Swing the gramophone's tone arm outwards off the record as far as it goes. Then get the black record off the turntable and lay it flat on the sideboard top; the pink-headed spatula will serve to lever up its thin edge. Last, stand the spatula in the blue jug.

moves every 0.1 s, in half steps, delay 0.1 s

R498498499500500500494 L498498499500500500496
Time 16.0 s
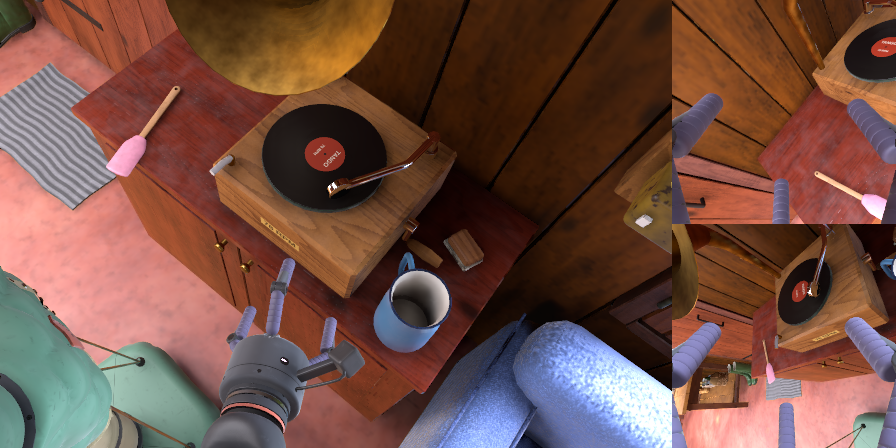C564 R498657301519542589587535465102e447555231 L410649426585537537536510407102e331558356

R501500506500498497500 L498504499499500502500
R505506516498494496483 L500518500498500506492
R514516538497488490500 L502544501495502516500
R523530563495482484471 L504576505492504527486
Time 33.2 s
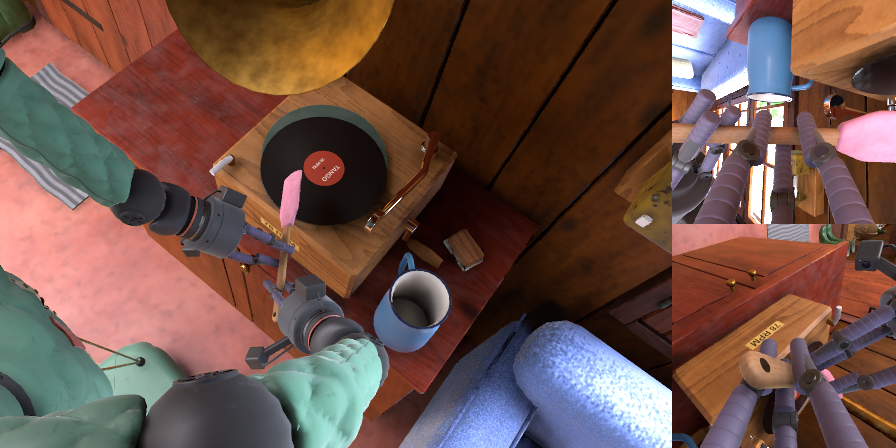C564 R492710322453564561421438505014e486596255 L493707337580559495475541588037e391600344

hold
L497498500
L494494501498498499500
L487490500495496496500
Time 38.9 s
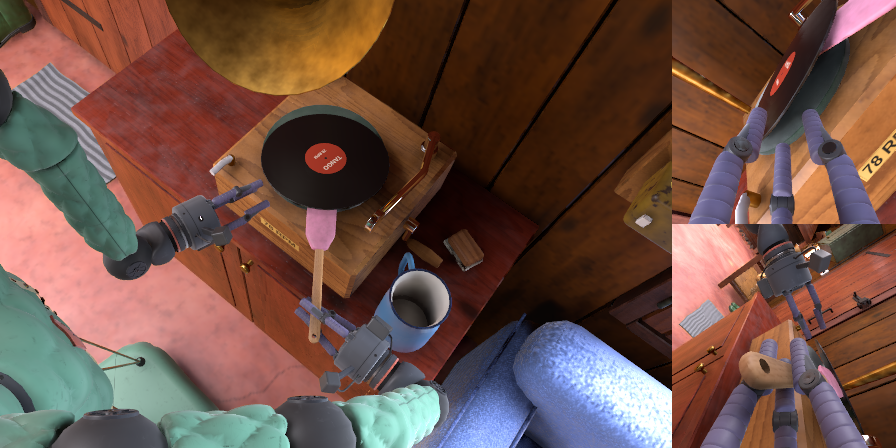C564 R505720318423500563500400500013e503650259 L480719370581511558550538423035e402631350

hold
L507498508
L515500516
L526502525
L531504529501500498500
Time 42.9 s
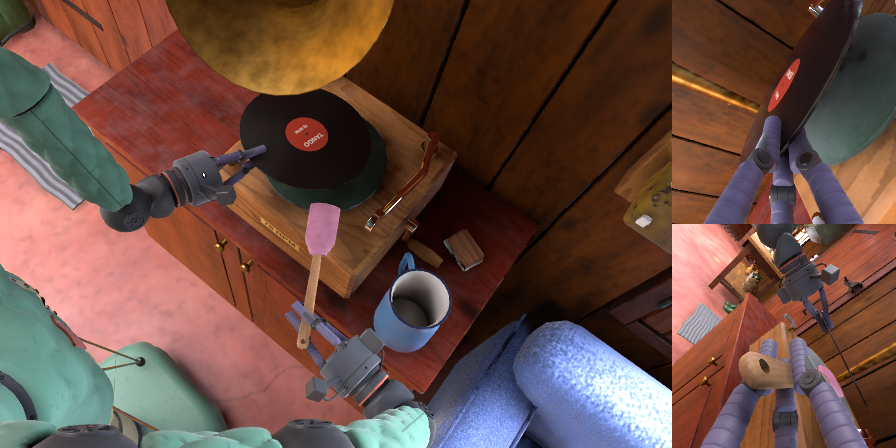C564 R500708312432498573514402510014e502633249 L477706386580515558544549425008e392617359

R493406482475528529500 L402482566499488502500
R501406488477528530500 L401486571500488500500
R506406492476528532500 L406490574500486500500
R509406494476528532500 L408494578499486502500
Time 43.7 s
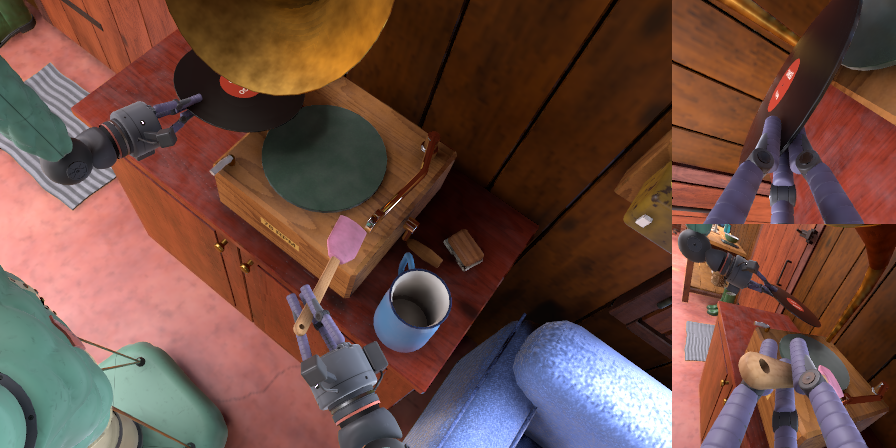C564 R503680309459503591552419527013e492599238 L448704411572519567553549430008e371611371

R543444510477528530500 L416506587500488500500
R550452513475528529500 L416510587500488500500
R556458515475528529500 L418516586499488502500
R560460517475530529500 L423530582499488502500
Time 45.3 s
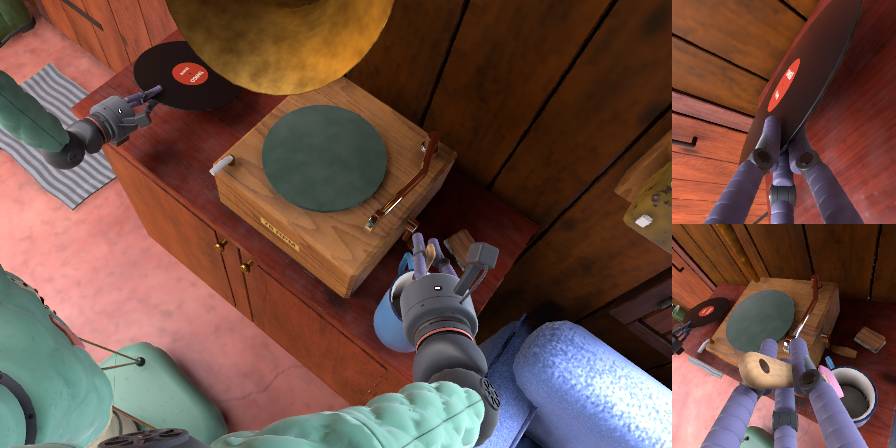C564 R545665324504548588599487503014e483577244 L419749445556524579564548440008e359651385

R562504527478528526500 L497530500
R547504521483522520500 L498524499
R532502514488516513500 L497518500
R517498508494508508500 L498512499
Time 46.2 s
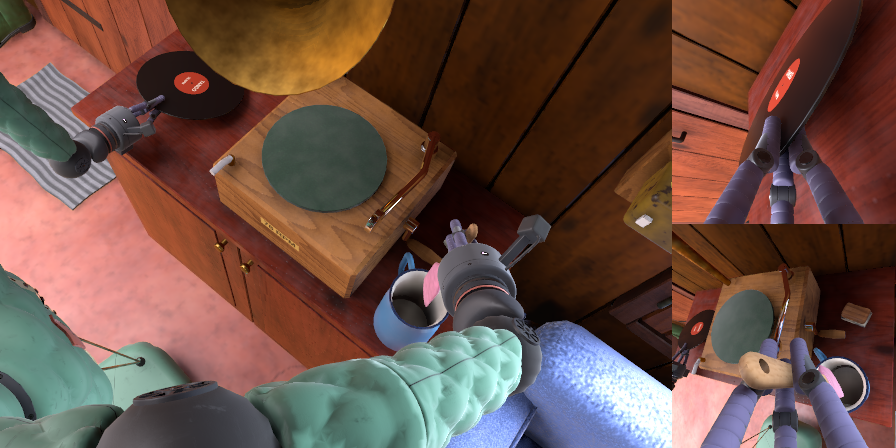C564 R555666328508559580599501489014e486578249 L419755445556524580564548441008e360657385

hold
hold
R495498496 L500496497
hold
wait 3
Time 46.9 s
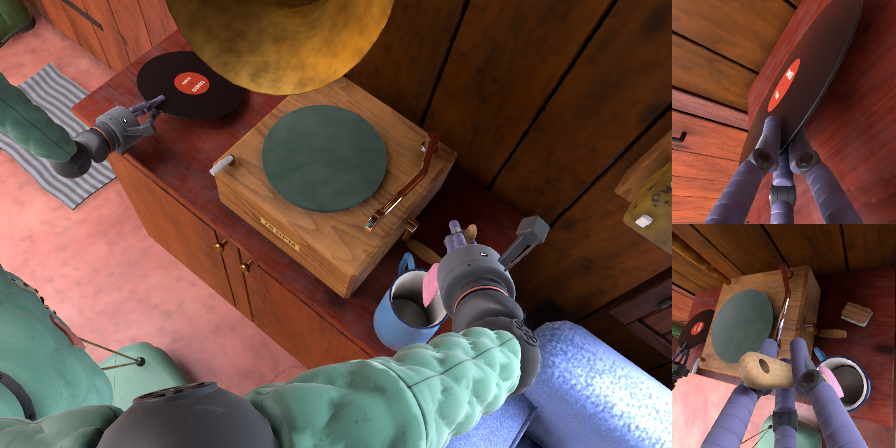C564 R555667328508559580599501489014e486578249 L419755445556524580564548441008e360657384

L500496500500500500538
hold
hold
hold
hold
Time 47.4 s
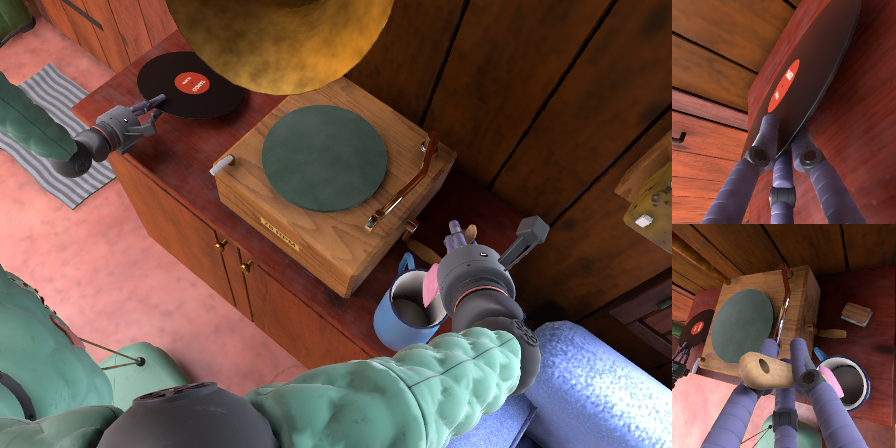C564 R555667328508559580599501489014e486578249 L420755445555524580564548440028e360657385

hold
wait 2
L496498499499500502500
L497500498495500504500
L497506498488500509500
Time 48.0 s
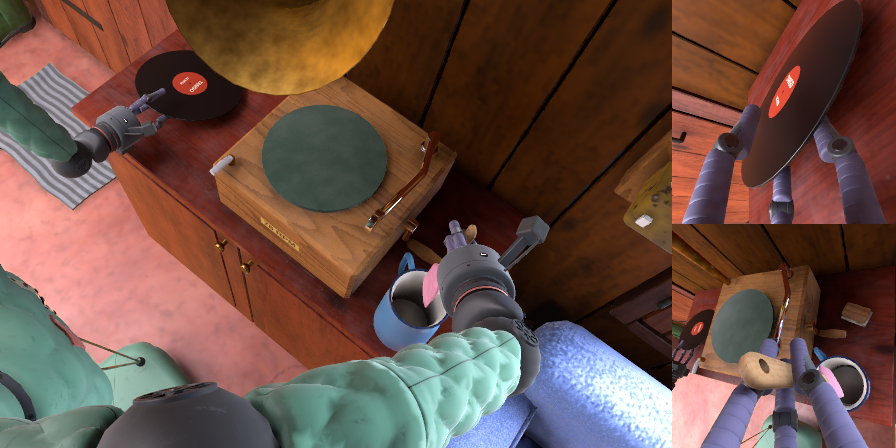C564 R555667328508559580599501489014e486578249 L420755445555525579564548440046e360657385

L497512498479500514500
L495518496473500519500e505456504
L495520496466500525500
L495522494463500525500
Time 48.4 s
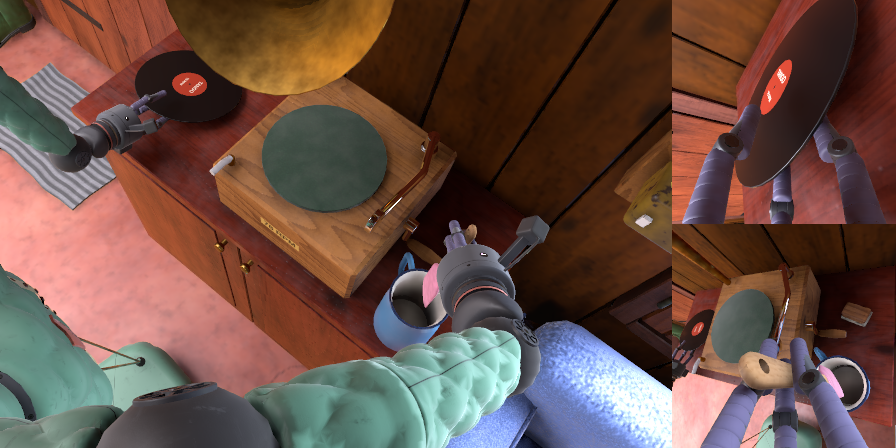C564 R555667328508559580599501489014e486578249 L419757445553538576560546435046e361651386

R498496499 L495520494465500523500
L493516492470500520500
L491510488476500515500
L489504484486500509500
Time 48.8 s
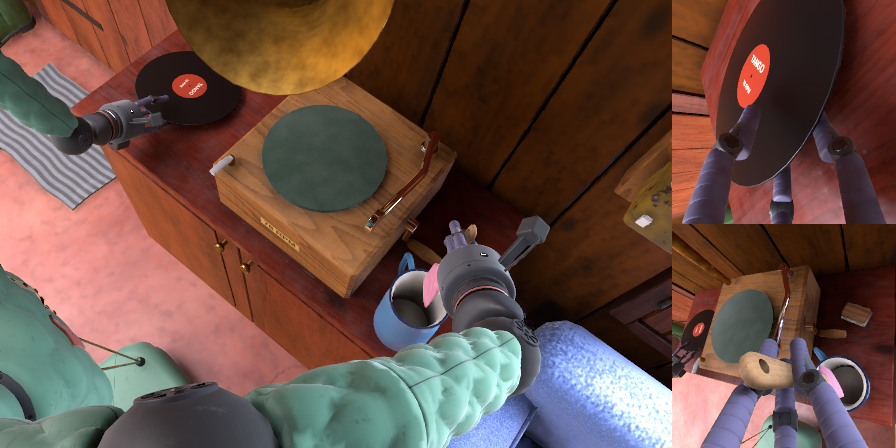C564 R555667328508559580599501489014e486578249 L419761444547558567554541427046e362644387

L484500481
L483498477
L483498477499500502500
L482496474
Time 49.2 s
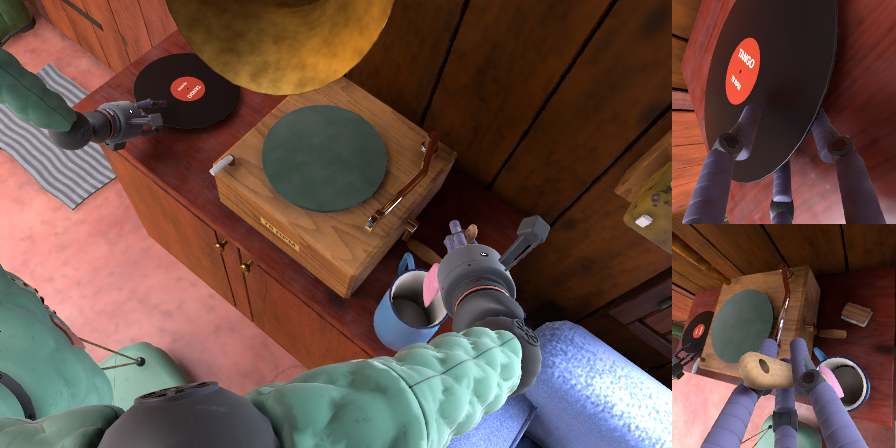C564 R555667328508559580599501489014e486578249 L417762441545562564553539425046e361642387

L483494477
L479482474500500500506
L477466467
L470446457500500500512
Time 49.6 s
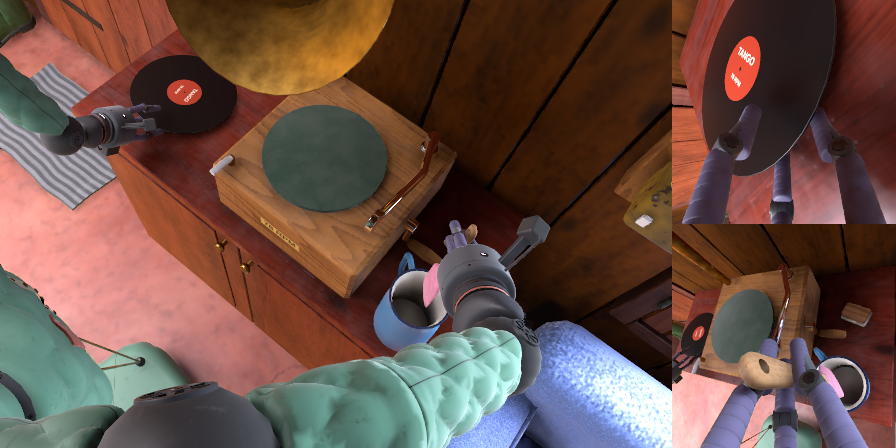C564 R555667328508559580599501489014e486578249 L414761437545563563553538424046e359639386

L463428452
L465428451500500500511
L470442460
L481462473
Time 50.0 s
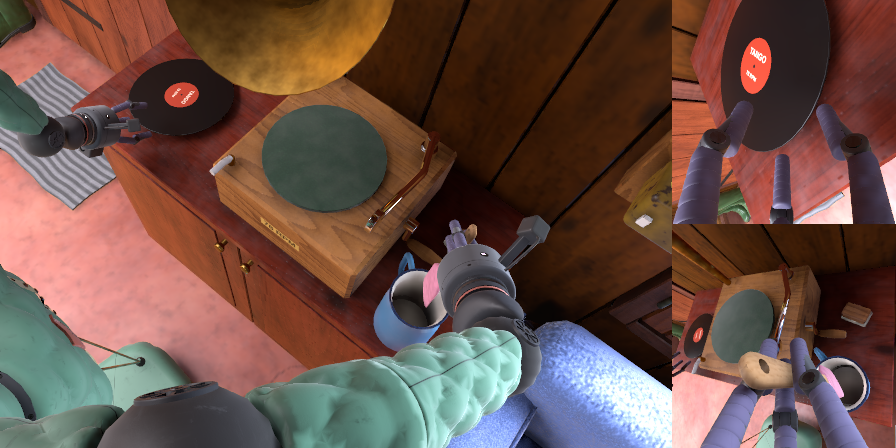C564 R555667328508559581599501489014e486578249 L408750429545563564553539425060e355627384

L490480487
L495490496
hold
hold
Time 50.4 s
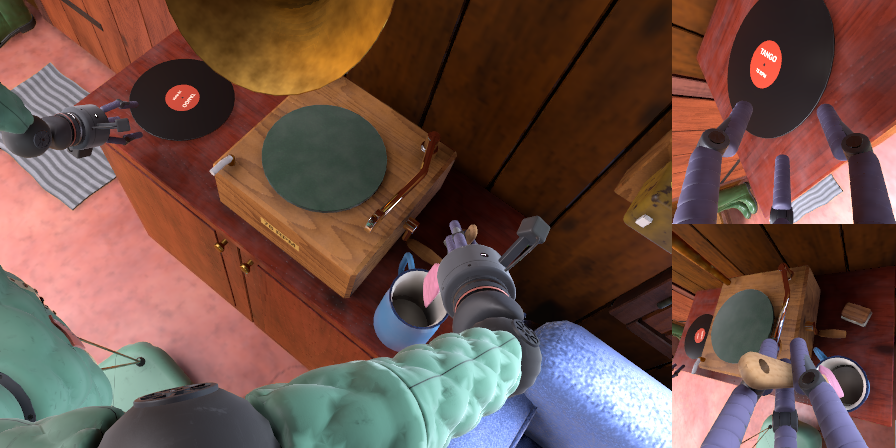C564 R555667328508559580599501489014e486578249 L407747427545563563553539424060e354625383

hold
hold
hold
hold
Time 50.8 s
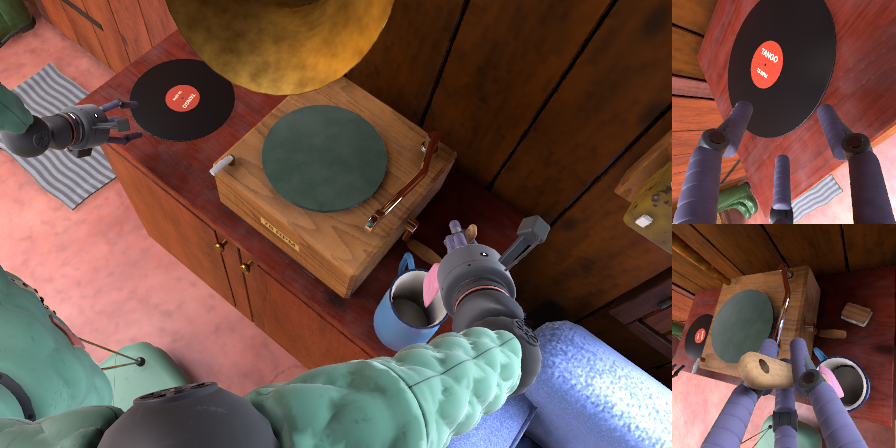C564 R555667328508559580599501489014e486578249 L407747427545563564553539424060e354625383

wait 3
R498510499
R498528499499500502500
R498564499
R501594498499500504500
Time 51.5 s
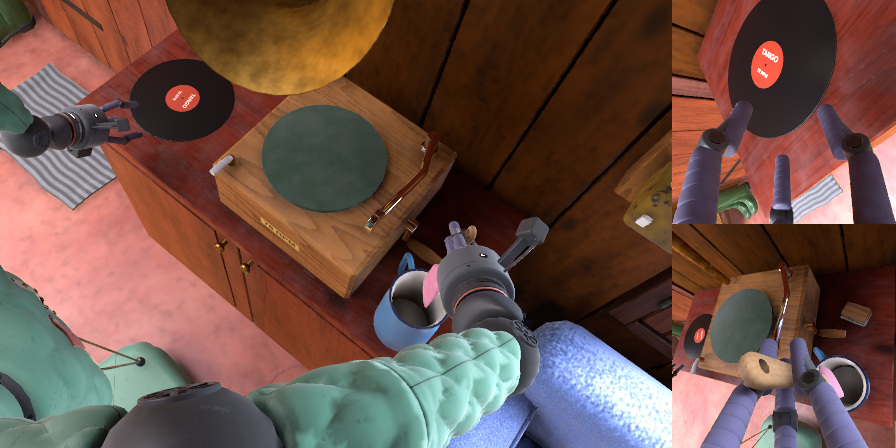C564 R555669328508559580599502489014e488581250 L407747427545563564553539424060e354625383

R506618499500500507500
R511628498500500510500
R520624497502502514500
R526614495503502520500
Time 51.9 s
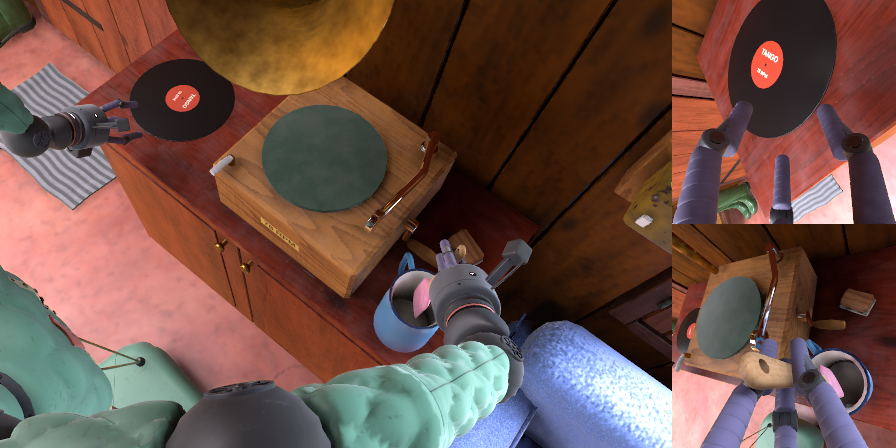C564 R556689328505560580599506490014e496595253 L407747427545563563553539424060e354625383

R535604494502502524500
R539596492502500527500
R535582494502500524500
R529566495503502520500
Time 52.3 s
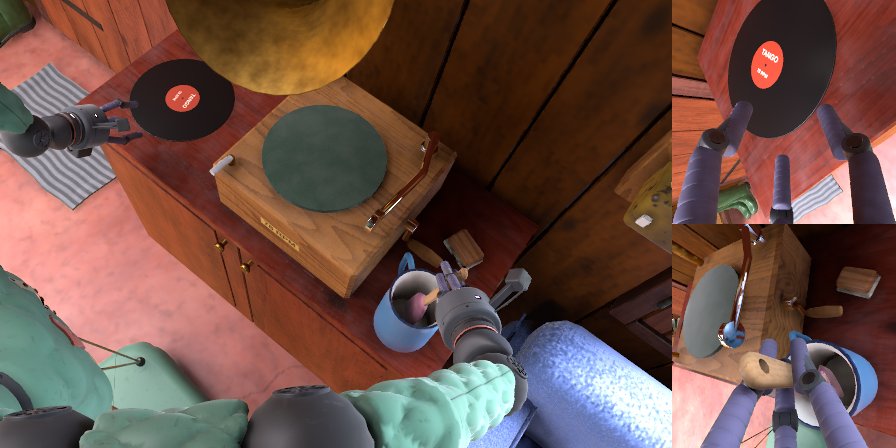C564 R562707328496558581597520490014e504615255 L407747427545563564553539424060e354625383

R518548496502502514500
R512534497503502510500
R507526498501500506500
R506520499499500504500
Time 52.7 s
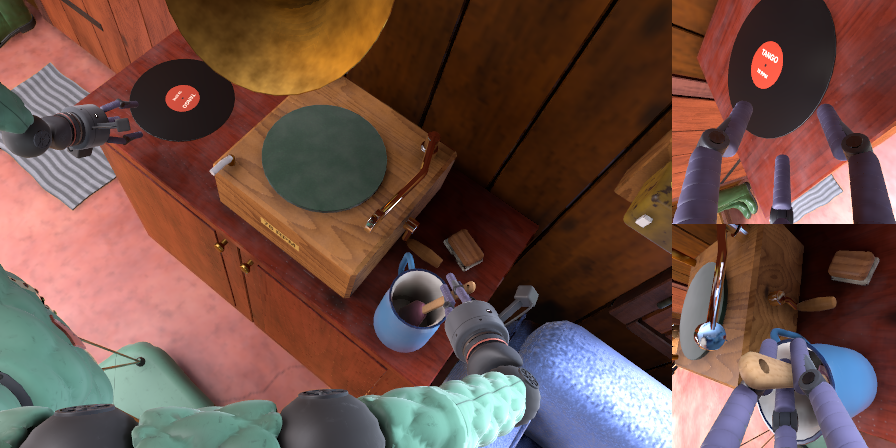C564 R566715327492557582595528490014e506625256 L407747427545563564553539424060e354625383

R503512500
hold
hold
hold
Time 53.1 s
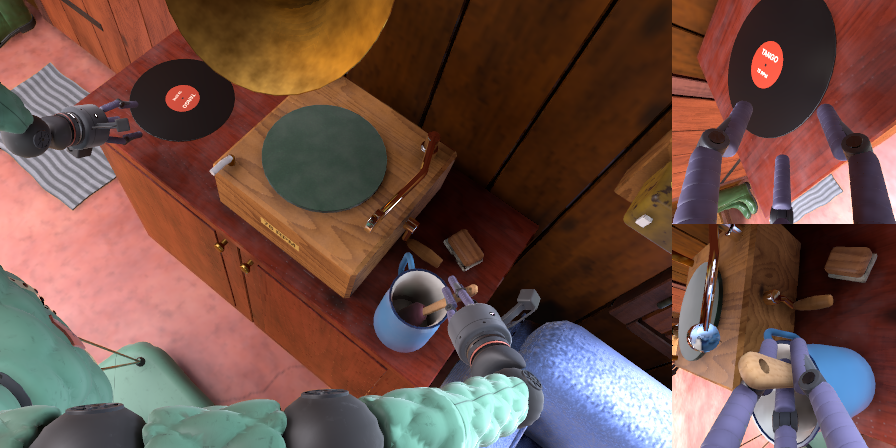C564 R567717327491557582595530489014e507628257 L407747427545563564553539424060e354625383

R496504499500500500522
hold
hold
hold
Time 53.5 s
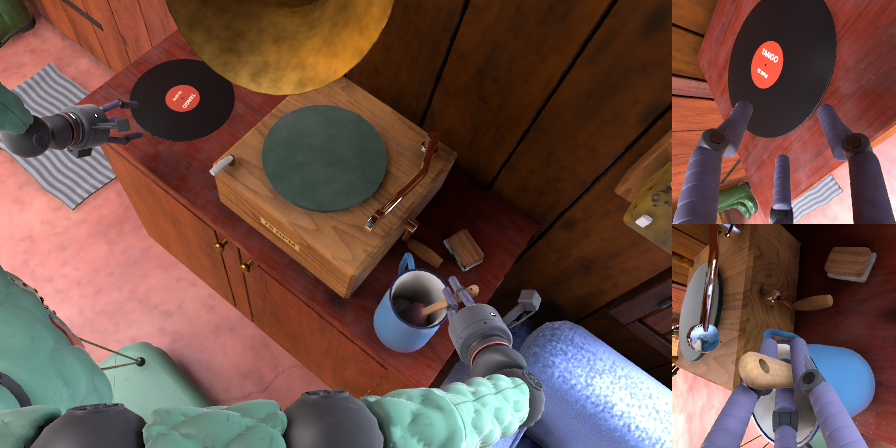C564 R567718327491557582595531489019e507629257 L407747427545563564553539424060e354625383

R494500501
hold
R497492498
R497488490
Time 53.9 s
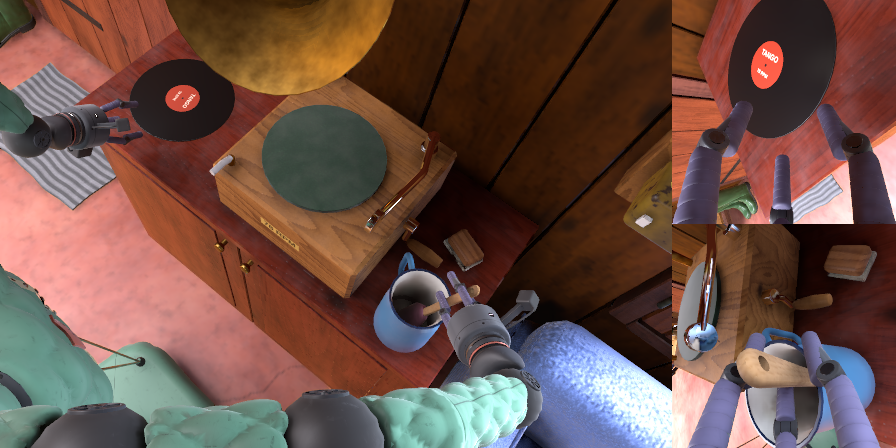C564 R567718327491557582595530489036e507628257 L407747427545563564553539424060e354625383

R500482477
R503470460
R506458442500500497506
R503448430498502493500
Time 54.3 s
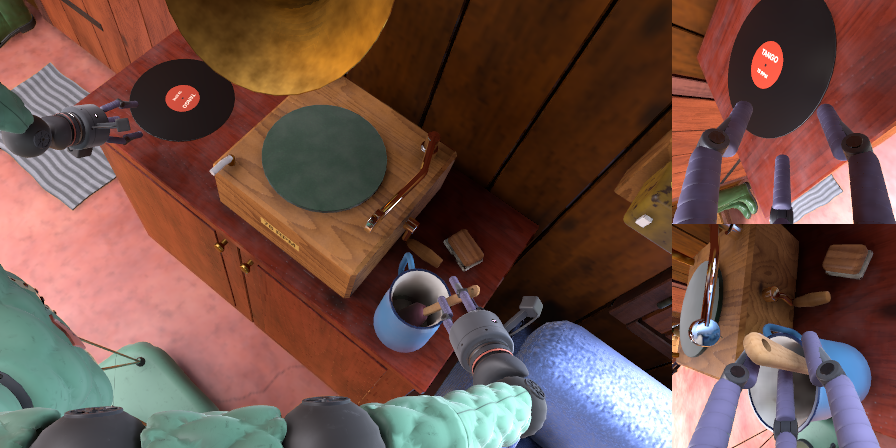C564 R568714322491557582595530489036e507625254 L407747427545563564553539424060e354625383

R495444421497504488520
R484438412494510478500
R472434404493514470517
R469434401491516466500
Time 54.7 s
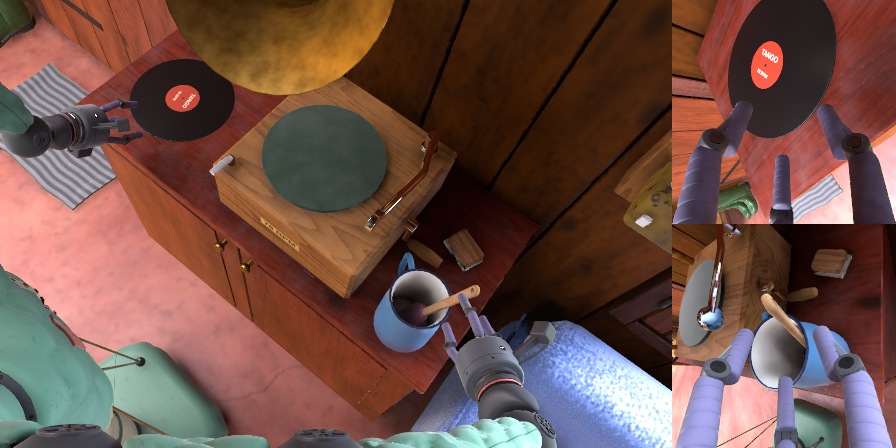C564 R567705308502559581597519484063e502610244 L407747427545563564553539424060e354625383

R468438406490514467507
R476452426491512473500
R481466448493508482500
R488480473496504489500
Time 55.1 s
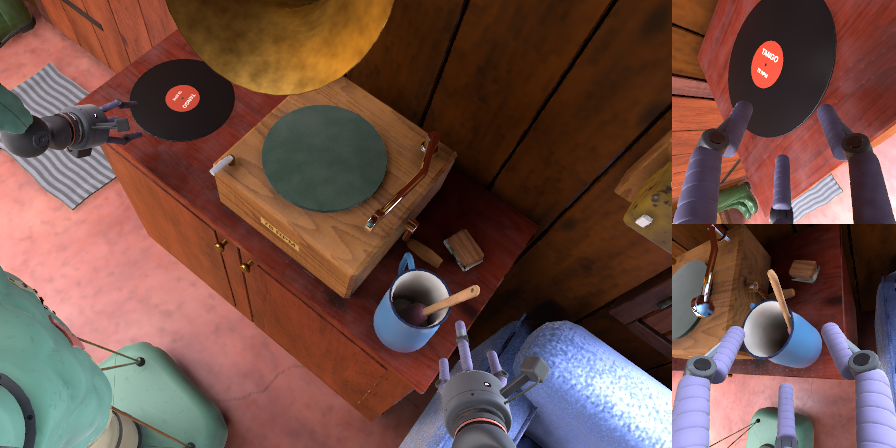C564 R563697294518562577597502476070e494595237 L407747427545563564553539425060e354625383

hold
hold
hold
hold
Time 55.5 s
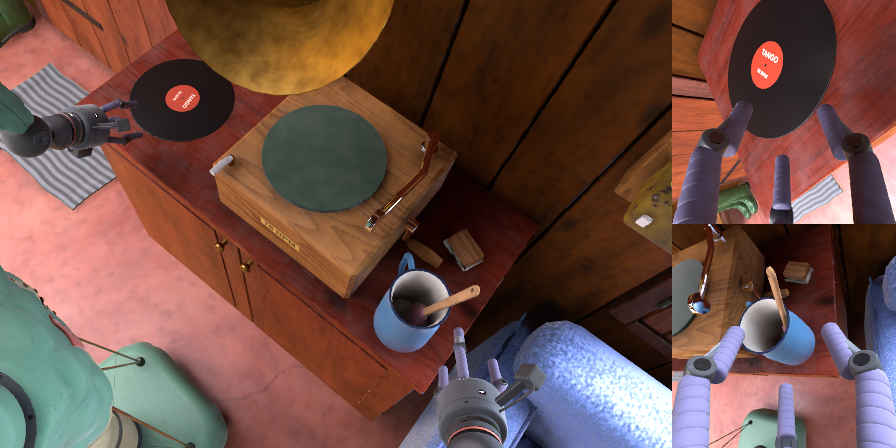C564 R562696293520562576597500475070e493593236 L407747427545563564553539424060e354625383

hold
hold
hold
hold
